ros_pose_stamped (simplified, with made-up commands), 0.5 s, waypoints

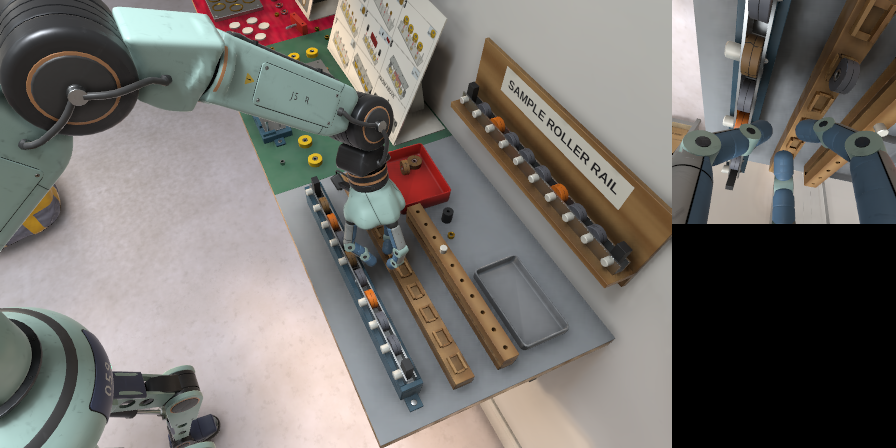R 565 -41 107, 3 -32 -95, 97 -22 10, 24, tips 0 -20 147, 18 10 146, -17 9 147. Base. Camera 363 -402 778, 19 55 -81, 92 -39 -5
pose: {position: {x: 0.5649, y: -0.0408, z: 0.1071}, orientation: {x: 0.775, y: 0.610, z: -0.090, w: 0.138}}
gripper: {position: 0.0239}
thumb: {thumb_x: 0.0000, thumb_y: -0.0201, thumb_z: 0.1467}
index: {index_x: 0.0177, index_y: 0.0101, index_z: 0.1463}
middle: {middle_x: -0.0170, middle_y: 0.0094, middle_z: 0.1466}
base: {forward: 0.0000, left: 0.0000, turn_left: 0.000}

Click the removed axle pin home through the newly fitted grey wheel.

pose: {position: {x: 0.6390, y: -0.0419, z: 0.0951}, orientation: {x: 0.601, y: 0.792, z: -0.080, w: 0.070}}
gripper: {position: 0.0233}
thumb: {thumb_x: 0.0000, thumb_y: -0.0208, thumb_z: 0.1460}
index: {index_x: 0.0176, index_y: 0.0107, index_z: 0.1471}
middle: {middle_x: -0.0173, middle_y: 0.0096, middle_z: 0.1467}
base: {forward: 0.0001, left: 0.0000, turn_left: 0.000}
